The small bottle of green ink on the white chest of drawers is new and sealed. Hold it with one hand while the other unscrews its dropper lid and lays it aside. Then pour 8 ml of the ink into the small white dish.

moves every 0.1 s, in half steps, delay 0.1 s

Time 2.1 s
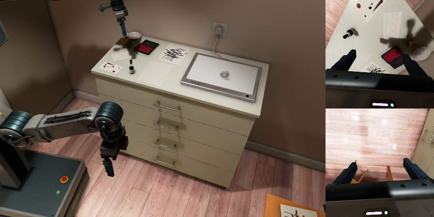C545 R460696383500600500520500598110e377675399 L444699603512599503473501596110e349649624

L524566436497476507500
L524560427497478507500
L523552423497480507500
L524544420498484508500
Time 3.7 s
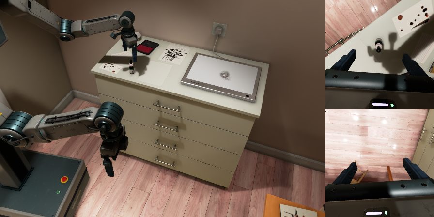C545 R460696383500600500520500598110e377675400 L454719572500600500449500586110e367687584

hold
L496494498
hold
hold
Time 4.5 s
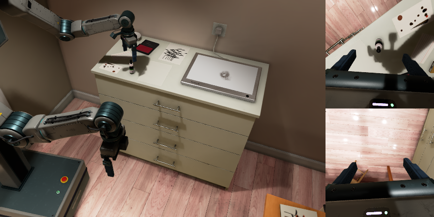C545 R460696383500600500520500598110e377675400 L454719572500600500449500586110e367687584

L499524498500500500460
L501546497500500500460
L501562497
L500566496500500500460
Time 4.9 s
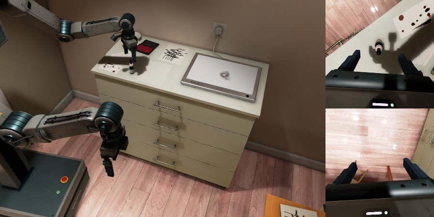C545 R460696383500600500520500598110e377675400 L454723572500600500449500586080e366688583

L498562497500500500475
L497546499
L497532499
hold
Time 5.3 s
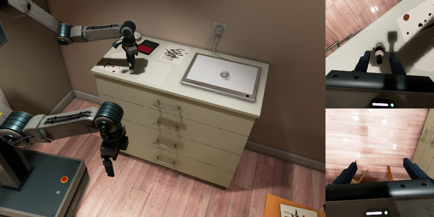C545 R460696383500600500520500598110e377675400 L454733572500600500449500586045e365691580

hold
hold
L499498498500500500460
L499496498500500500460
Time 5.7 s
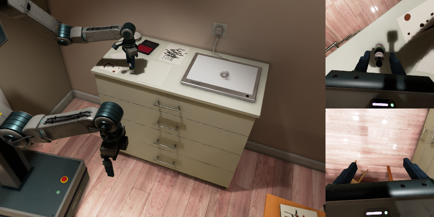C545 R460696383500600500520500598110e377675400 L454735572500600500449500586045e364691579

L499496498500500500460
hold
hold
L496496498502500499468
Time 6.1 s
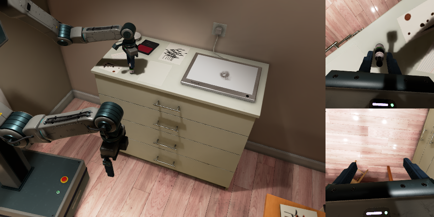C545 R460696383500600500520500598110e377675400 L454735572500600500449500586022e365691579

hold
hold
L497496499
L497490499
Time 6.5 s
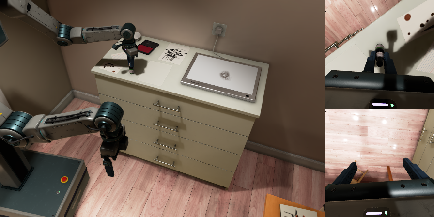C545 R460696383500600500520500598110e377675400 L454735572500600500449500586019e364691579

L497484499
L497470499
L497458499
L497444499
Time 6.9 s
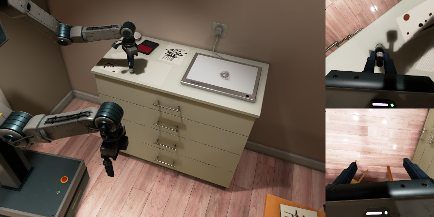C545 R460696383500600500520500598110e377675400 L454733572500600500450500586019e365691580

L496438498
L499442498
L497452499
L499468498
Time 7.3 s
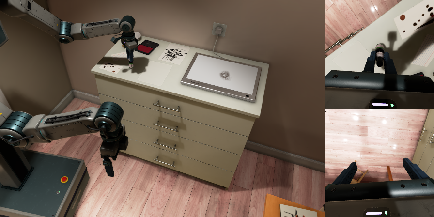C545 R460696383500600500520500598110e377675400 L454724572500600500450500586019e366689582

hold
hold
hold
hold
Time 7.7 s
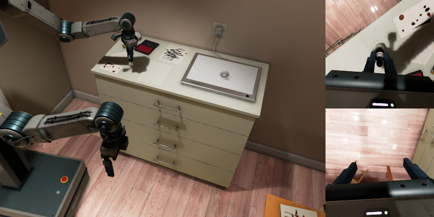C545 R460696383500600500520500598110e377675400 L454721572500600500449500586019e367688583

R498500504502496496460 L499494482497494499500
R502504511508490493460 L499492461493488500500
R506510522512480488460 L503486423488478500500
R510516532517472482500 L506482394484470500500
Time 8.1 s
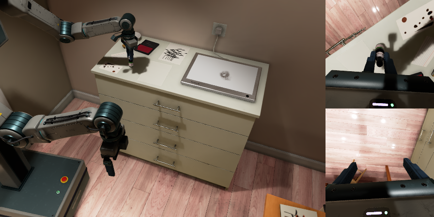C545 R460696385502600502517498599110e377675400 L455721568500600498446502584019e367688582

R511518540520466479500 L509478368479464501500
R511518545520464476460 L511476360478460502500
R510514548522462475479 L510474356476458503500
R509514549522462475500 L511472356476456503500
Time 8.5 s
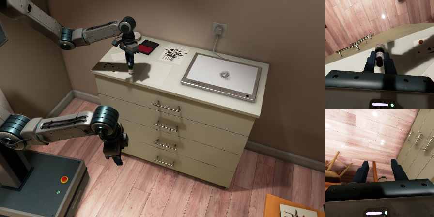C545 R462699391512598513497487599050e374679400 L456718548501599488430509571019e371692571

R510510550522462475500 L513470356477456505500
R507510550519462474500 L513468356478458506500
R507506550519460474500 L515468355477458509500
R507506550519460474500 L515468355477460509500
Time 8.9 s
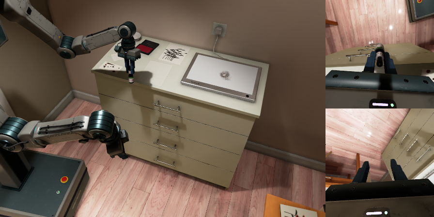C545 R464702399521594528474478594050e370682400 L459714525502597475415515551019e375695556

R507504550519460474500 L514468358477460509500
R505504551519462474500 L514466358480460510500
R505502551519462474500 L514466358481462511500
R504502549519462474500 L515466360481462511500
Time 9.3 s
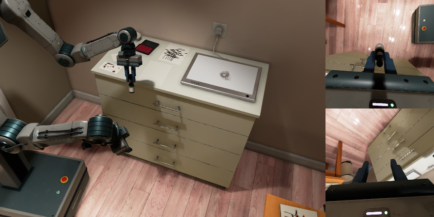C545 R466703407526586543450474583050e368685401 L462709502504594465405515528019e378696539

R503502547519460474500 L515468360482464513500
R503502547519460474500 L515468360484466512500
R503502547519460474500 L513468359486468511500
R505502546519462474500 L511468360486468511500
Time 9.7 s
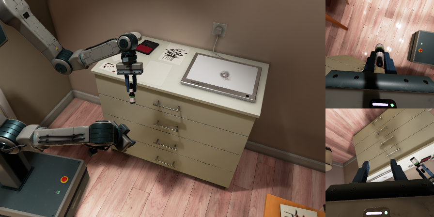C545 R467704415526577558430474566050e367686401 L465705479505590457401509507019e381694521

R505502544519462474500 L507470362487470510500
R504502542518462475500 L507472369490474511500
R504504542517460473500 L503478393492480510500
R503504540518460472500 L502482422494478509500
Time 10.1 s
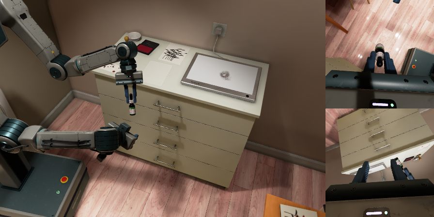C545 R468705422522567571414479547050e368685401 L466700457507588452400503491019e382689505

R503504540519460474500 L498490454492452526500
R502504541519462474500 L499492479492418545500
R499504540519462474500 L499494494490392560500
R498502539519462474500 L498496501490384565500
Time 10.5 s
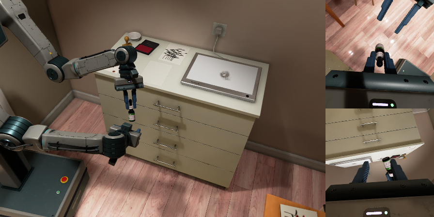C545 R469706428514556582404489524050e371682401 L467699449507587451408486462019e382686498

R494502536520462476500 L498498504492414549500
R492500533519464477500 L497498502496450528500
R491498527516470481500
R491496520512478486500 L498496501
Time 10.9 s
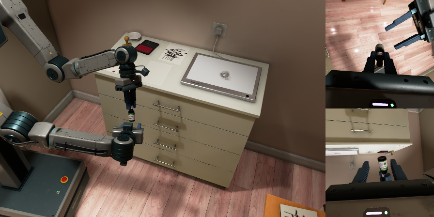C545 R468707434503545589400501503050e376676402 L467699449507587451440464428019e382686498

R493496511
hold
R495496503502498499500
hold
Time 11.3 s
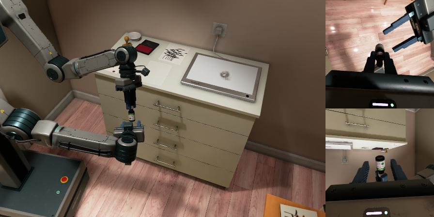C545 R468707436498541591400506496050e379673402 L467699449507587451442464427019e382686497

hold
hold
hold
hold
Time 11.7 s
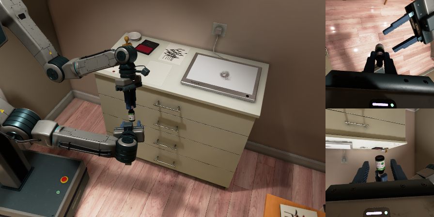C545 R468707436498541591400506495050e379672402 L467699449507587451442464427019e382686497

R494494501 L497498502
L498498504
hold
hold
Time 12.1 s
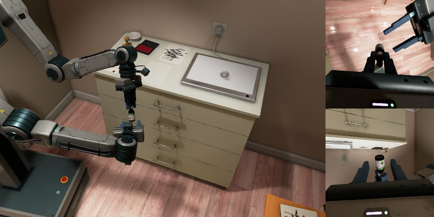C545 R467706436498541591400506495050e379673402 L467699449507587451442464427019e382686497

hold
L498496501502524487500
L497496499504550472500
L497496499506584452500
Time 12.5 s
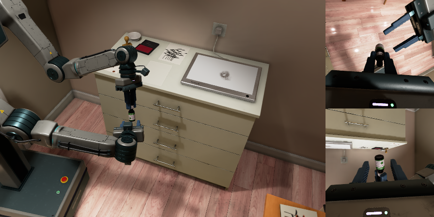C545 R467706436498541591400506495050e379673402 L467699449507587451436466431019e382686498

L497496499508606439500
L497498502511620433500
L497498502511626430500
L497498502510630428500
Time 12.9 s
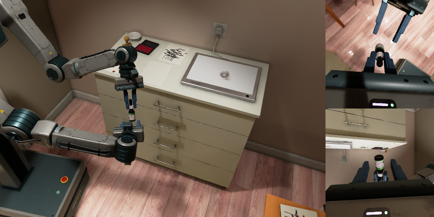C545 R467706436498541591400506495050e379673402 L467699449507587451403496478019e382686498

L498496501510630428500
L498496501510630428500
L498496501512630427500
L498496501511630426500
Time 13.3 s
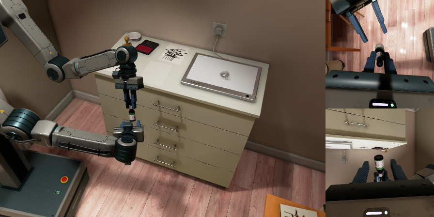C545 R467706436498541591400506495050e379673402 L467699449507587451418533547019e382686498

L498496501509630427500
L497498502510630428500
L497498502510630428500
L498498501512630427500
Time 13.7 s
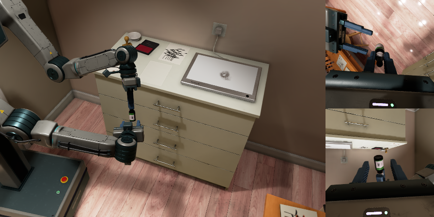C545 R467706436498541591400506495050e379673402 L467699449507587451488549586019e382686498

L498496501511630426500
L498496501511630426500
L497496502510630428500
L497498502512630427500
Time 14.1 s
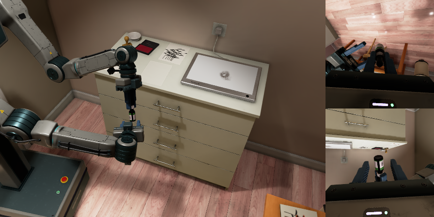C545 R467706436498541591400506495050e379673402 L467699449507587451565533568019e382686498

L498498501512630427500
L498498501512630427500
L497496499510630428500
L498496501510630428500
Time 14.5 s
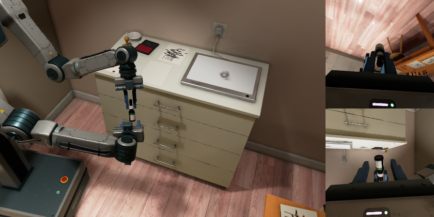C545 R467706436498541591400506495050e379673402 L467699449507587452600495506019e382686497

R497496502 L498496501509630427500
R498498508 L498496501509630427500
R498502515 L497496502509630427500
R497508525 L497496502512630427500
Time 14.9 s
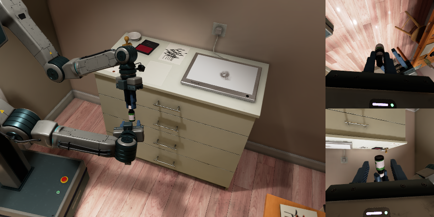C545 R467707436498541591400506495050e379673402 L467699449507587451569461439019e382686498

R495512534 L497498502510626428500
R495512534 L498498501508612436500
R496508528 L498498501507590449500
L498496501504558467500
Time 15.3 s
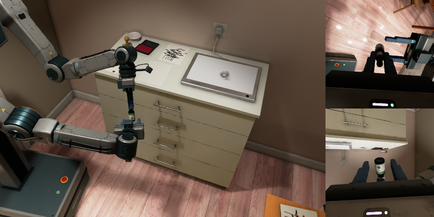C545 R467709441498541591400506495050e379674405 L467699449507587451499451413019e382686498

R496500509
L497496499500512493500
hold
hold
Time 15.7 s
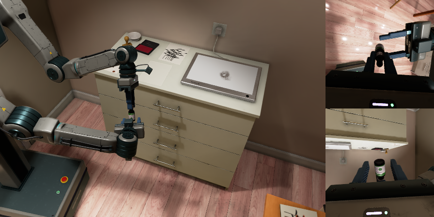C545 R467709443498541591400506495050e379674406 L467699449507587451478453414019e382686498

hold
R497498507
R497502511
R498506520498500501500
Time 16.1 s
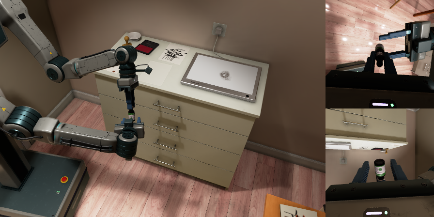C545 R467709443498541591400506495050e379674406 L467699449507587451477454414019e382686498

R497510525
R497510525
R496508521
hold
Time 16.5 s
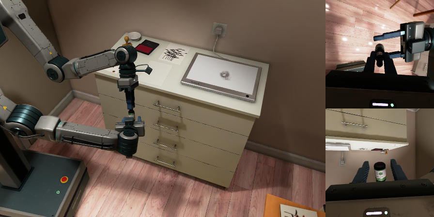C545 R467712447498542591400505495050e379674408 L467699449507587451477454414019e381686498

R497500507
hold
R497496502500500500460
R497496502500500500460
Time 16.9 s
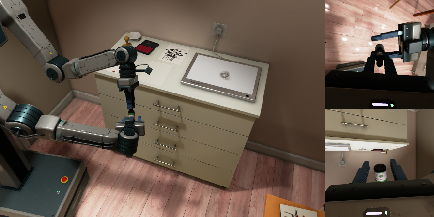C545 R467712448498542591400505495050e379674409 L467699449507587451477454414019e381686498

R497496502500500500460
R496496500500500500460
R497496499500500500475
hold
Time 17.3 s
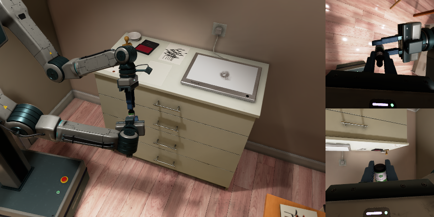C545 R467712448498542591400505495024e379674409 L467699449508587451477454414019e381686498

L498498501501498502500
R497496499501502497500 L497498502499482510500
R498496501500506496500 L497496502497462523500
R498496501500512493500 L497496502494428541500
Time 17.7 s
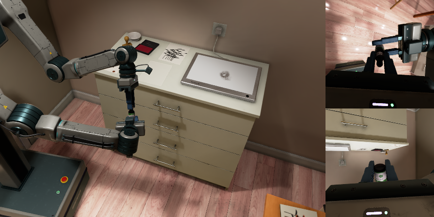C545 R467712448498542591400505495024e379673409 L467699449508587451479453414019e382686498

R500496500501516490500 L497496502493400558500
R500496500503518489500 L497496502490382569500
R500496500502518487500 L497496502490374572500
R501498502502518487500 L497496502489372574500
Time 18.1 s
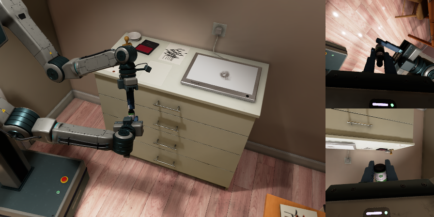C545 R468712448508541591401509504024e374679409 L467699449507587451542453422019e382686498

R501498502502518487500 L498496501489372574500
R503498501502518487500 L498496501489370574500
R500496500502518487500 L498496501489370574500
R500496500502518487500 L497496499488370573500
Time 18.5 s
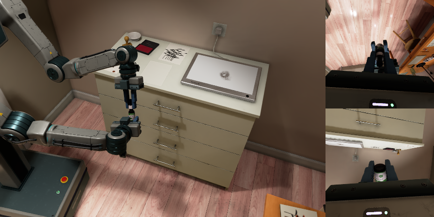C545 R469712448520539590402515515024e368686411 L467699450507587451595480477019e382686498

R500496500502518487500 L497496499488372573500
R500496500502518487500 L498496501488372573500
R499496503502518487500 L498496501488370573500
R499496503502518487500 L499496503488370573500
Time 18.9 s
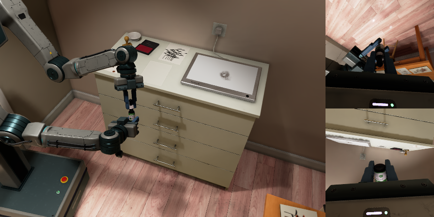C545 R469712447532537587406521526024e362691412 L467699449507587451586520547019e382686498

R498496501502518487500 L499496503488370573500
R498496501502518487500 L500496500488370573500
R500496500502518487500 L500496500488370573500
R500496500502518487500 L501496502490370572500
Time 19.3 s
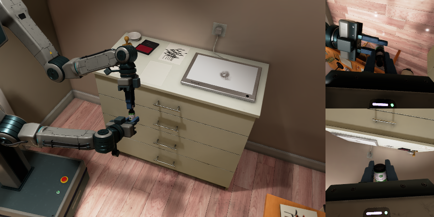C545 R470712447544534583410526536024e357695415 L466699449506587451521547586019e382686498

R499496498502518487500 L501496502490370572500
R497496499502518487500 L501498502490370572500
R497496499502518487500 L501498502490370572500
R497496499502518487500 L501498502490368572500
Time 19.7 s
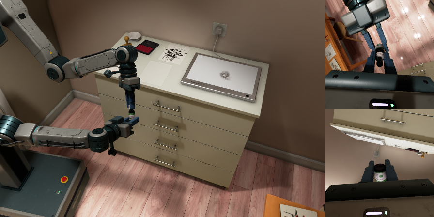C545 R470712447554531578417531546024e351698417 L466699449506587451442543569019e382686498

R499496498502516487500 L501496502490368572500
R499494498502516487500 L500496504490368572500
R499494498500516488500 L500496504491370571500
R499496498501516490500 L500496504490370572500
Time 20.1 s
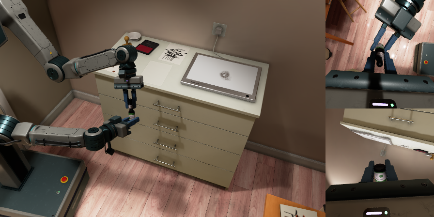C545 R471711447563526573424536554024e347701420 L467699449507587451401512507019e382686498

R498496497501514490500 L499494505491372571500
L499494505491380566500
L499492505493396558500
L499494505496430540500
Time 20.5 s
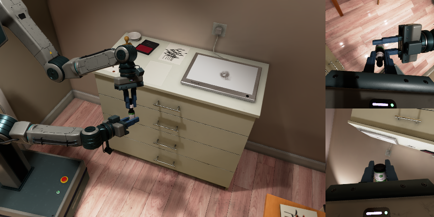C545 R471711447570523568429539559024e343702423 L467698450507587451423474442019e382686498

hold
R498496501500500500500 L498498501500486507500
hold
L497496502500498500500
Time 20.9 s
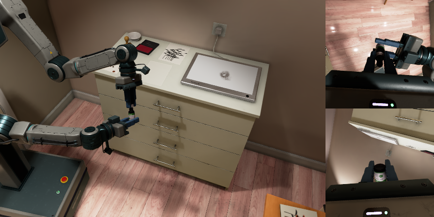C545 R471711446570523568430539559024e343702423 L467698450507587451442464427019e382686498

R496496500
hold
hold
L498498501
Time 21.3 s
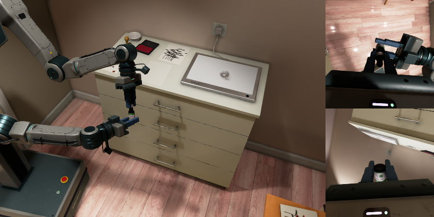C545 R471711447570523568430539559024e343703423 L467698450507587451442464427019e382686498

hold
hold
hold
hold
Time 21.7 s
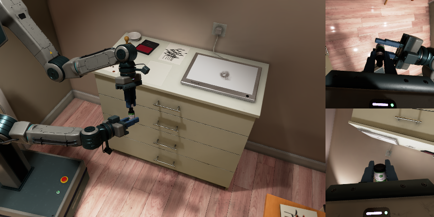C545 R471711447570523568430539559024e343703423 L467698450507587451442464427019e382686498

hold
hold
hold
hold
